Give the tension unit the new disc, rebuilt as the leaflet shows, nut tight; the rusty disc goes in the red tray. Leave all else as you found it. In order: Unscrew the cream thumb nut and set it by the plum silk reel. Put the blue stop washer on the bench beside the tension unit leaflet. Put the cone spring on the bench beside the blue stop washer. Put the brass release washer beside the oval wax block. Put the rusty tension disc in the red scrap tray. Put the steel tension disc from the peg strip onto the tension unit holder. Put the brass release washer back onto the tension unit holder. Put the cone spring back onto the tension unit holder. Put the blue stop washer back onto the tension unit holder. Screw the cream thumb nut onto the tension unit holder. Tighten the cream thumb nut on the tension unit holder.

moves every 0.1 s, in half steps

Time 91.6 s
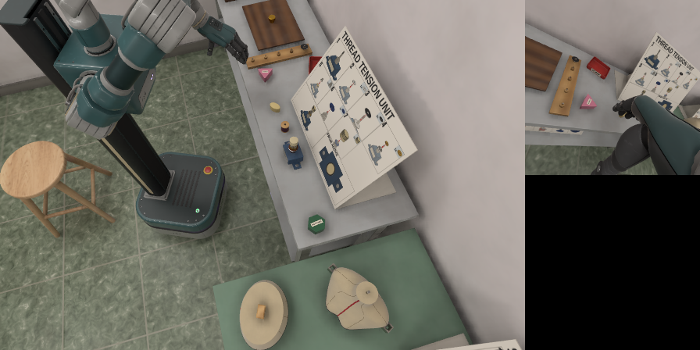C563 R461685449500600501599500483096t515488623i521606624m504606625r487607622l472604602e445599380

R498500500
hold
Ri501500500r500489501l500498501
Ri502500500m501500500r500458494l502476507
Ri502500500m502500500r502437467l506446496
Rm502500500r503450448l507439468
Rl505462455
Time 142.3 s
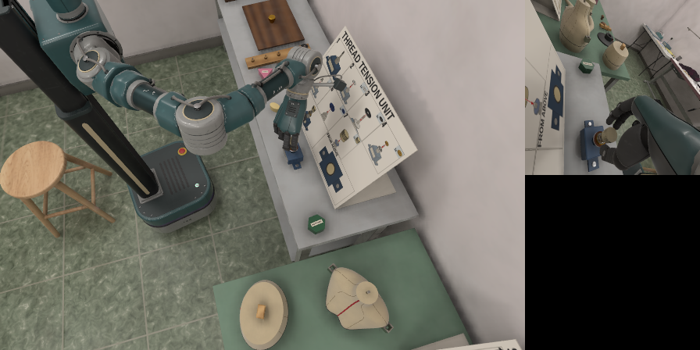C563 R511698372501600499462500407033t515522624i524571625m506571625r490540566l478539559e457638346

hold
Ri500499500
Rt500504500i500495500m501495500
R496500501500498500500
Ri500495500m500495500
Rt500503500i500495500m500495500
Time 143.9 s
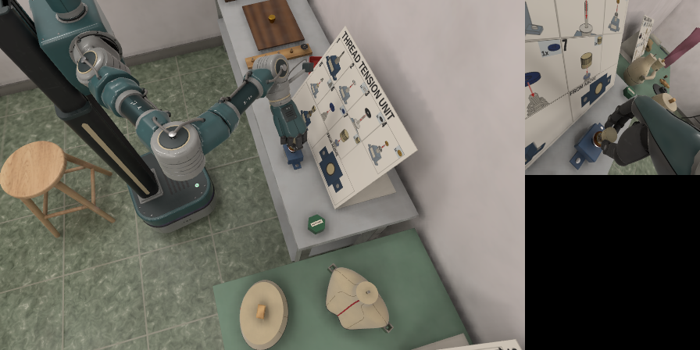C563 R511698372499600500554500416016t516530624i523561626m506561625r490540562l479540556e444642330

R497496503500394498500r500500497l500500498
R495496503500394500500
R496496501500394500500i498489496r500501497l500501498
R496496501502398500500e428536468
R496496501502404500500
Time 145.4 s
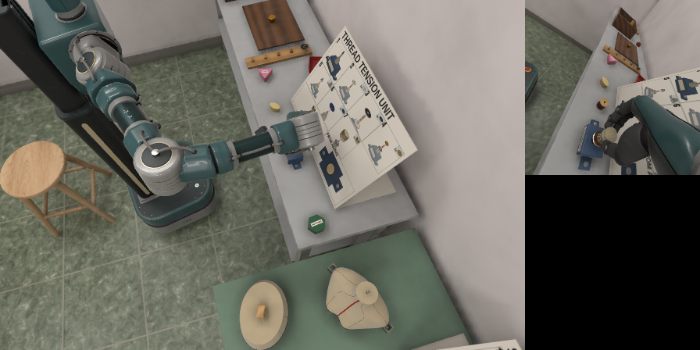C563 R511698372501600499489501599016t515530624i524561626m506561626r489543556l478541551e439643327

R498498500500394502500
R498496500499394502500
R498498500499394502500e574486583
R498498500499398502500
R498492500499432502500
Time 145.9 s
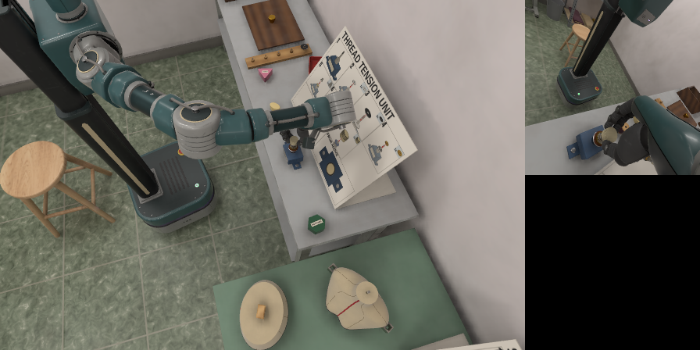C563 R511698372501600500418501557016t514530624i524561625m506562626r489543556l478541551e457638345

R498486500499472502500
R496482501
R497482503
hold
hold
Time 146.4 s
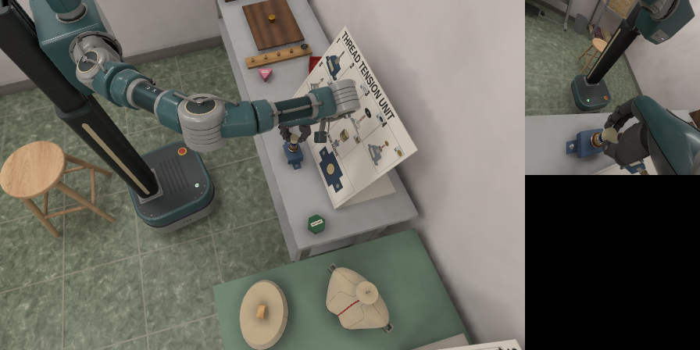C563 R511695372500600500408500538016t514530624i524560625m506561626r489543556l478541551e458637347

R496498501
hold
hold
hold
R490498511500518500500
R483498523500540500500e482498476
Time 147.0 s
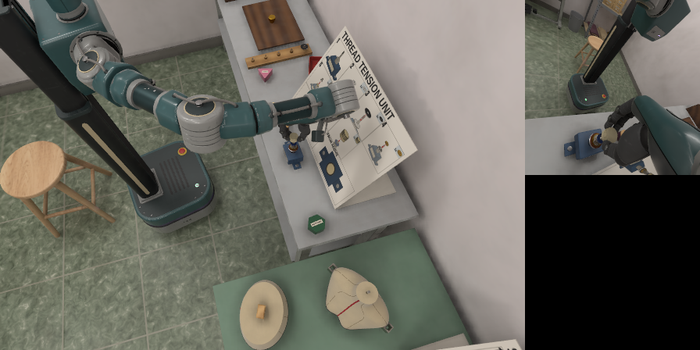C563 R510695373500600500411500546016t514530624i524560625m506561626r489543556l478541551e458637346

R473498533500564500500
R468498539500580500500
R465498543502588500500
R466498545501590498500
R464498546501590498500
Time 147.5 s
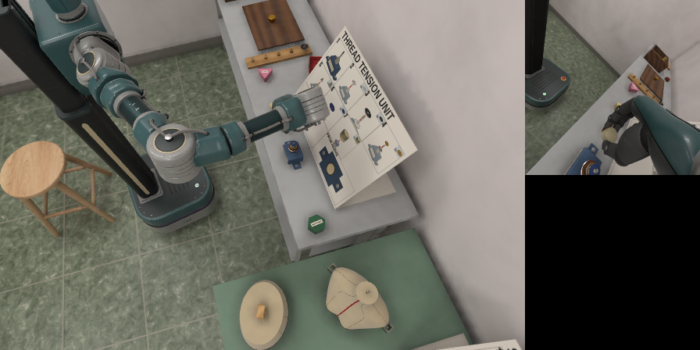C563 R502695384500600499464501593016t514530624i524560625m506561626r489543556l478541551e444641331

R466498545502592500500
R467500543502592500500
R471506540502588500500
R472520538501574498500t503519494
R475536533501558498500
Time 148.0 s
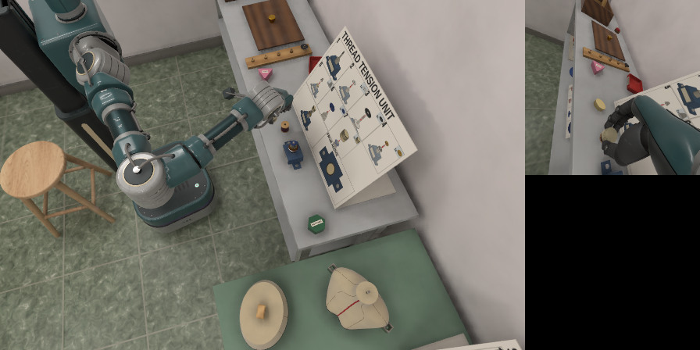C563 R496698393500600499533501595016t514530624i524560625m506561626r489543556l478541551e428649320

R482558521502534500500
R490574511502512500500
R495572503
R496556501
R498536500
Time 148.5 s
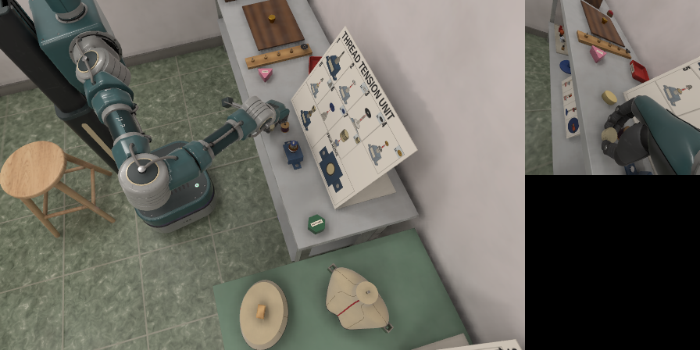C563 R494715396500600500546500589016t515530624i524561625m506561625r489543556l478541551e427650319

R498524500
hold
hold
hold
hold
R499498502500502500500t501514496i499492498m500492497
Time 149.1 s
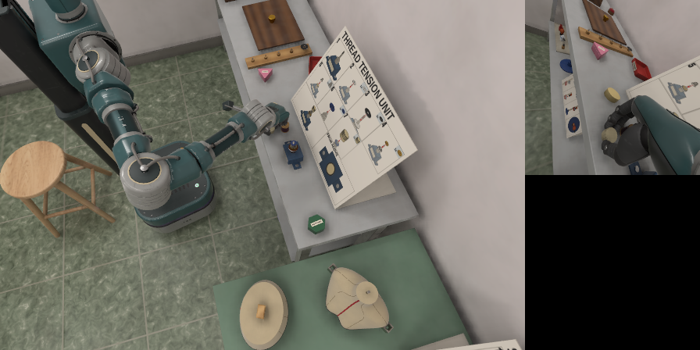C563 R494717396500600500546500589016t515530624i524561625m506561625r489543556l478541551e427650319

Rt500505499i500497499m500497499
Rt500499500i500501500m500501500
R496500501500498500500t500499500m500501500
Rt500499500i499502500m500502500
R498496500t500498500i500502500m500502500
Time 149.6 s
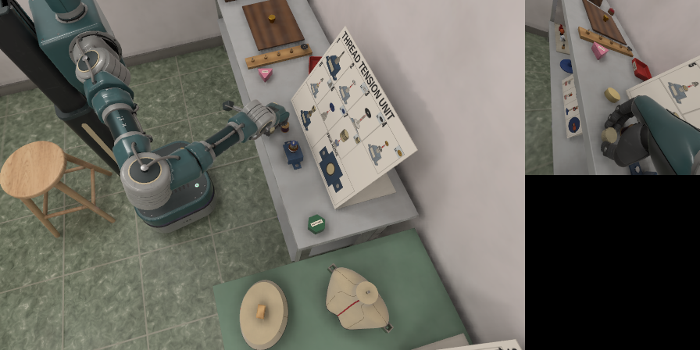C563 R494718396500600500546500589020t515528624i524562626m506563626r489543556l478541551e428650320

R498482500t500495500i500508500m500507500r500499501l500499501
R498466500t500492500i500510500m500509500r500499502
R496450501t500495500i500507500r500498506l501498505
R496442501t500498500r500499504l501499504
R496450501m500501499r500499507
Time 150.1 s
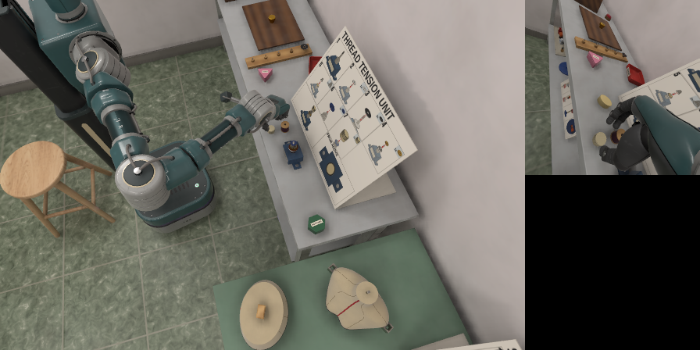C563 R494707396500600500546500589036t515521624i524572626m506573626r490541561l478539555e426650319

R498464500l500500502
R498480500r500499503
Rr500500502l500500502
Rl501500502
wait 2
Rt500497501i499505501m500496498l500500501
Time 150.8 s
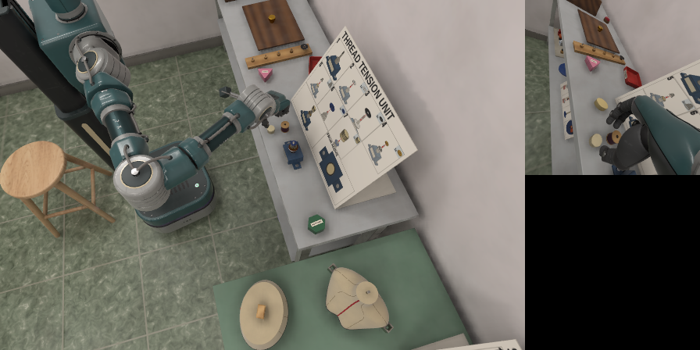C563 R494703396500600500546500589036t515521624i524572626m506573625r490541566l479539558e425650319

Rt500487502i497516502m499483488
Rt500476501i494526500m499472468
Rt501472498i493526497m500478459
Rt501480496i495517496m501490465
Rm501498485
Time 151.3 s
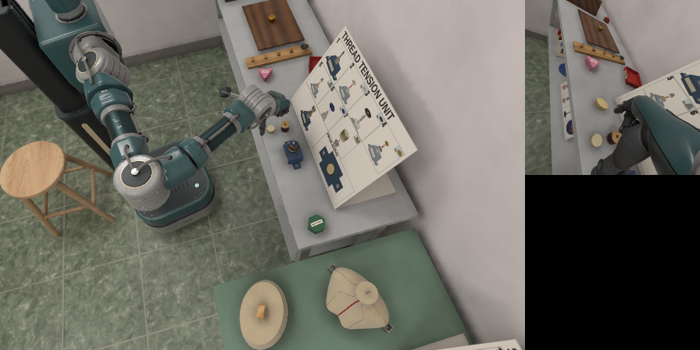C563 R494703396500600500546500589069t515490624i516604624m506544578r490541566l478539559e426650319

Rt500496499i499503499m500499494
Rm500500497
Rt500506502i499494502
R498482500t500513502i500488502
R500462498t500515500i500489501
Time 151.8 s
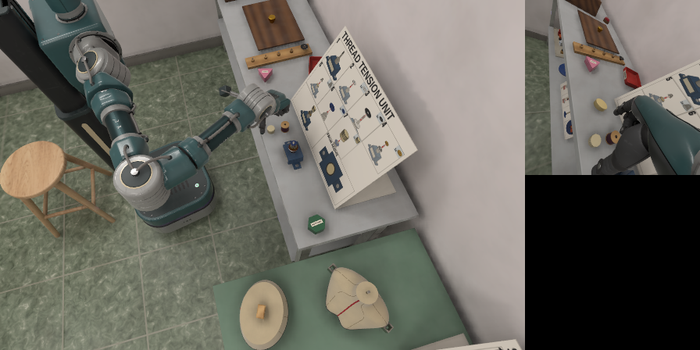C563 R494701396500600500546500589058t515497625i515596626m506544574r490541566l478539559e425650319

R509460487500508498500t500511498i500489496
R518474473500518498500t500508493i500489490
R528488456500530500500t500509488i500487484e482512494
R538494445500536500500t501510485i501489486e484512496
R543498440500538500500t501510488i501490492e486512495
